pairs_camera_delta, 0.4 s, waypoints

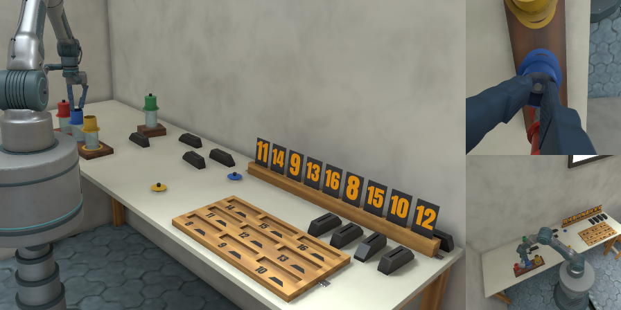R -668 -201 1983, -3 93 37, -94 10 -34, 16. Base. Camera 740, 3 -93 -37

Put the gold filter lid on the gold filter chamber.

position x=+5 y=-29 z=-17 rotation rx=+0.3 ry=-0.1 rz=+0.2 grip=+39 | base forward=+0 left=+0 turn_left=+0.0
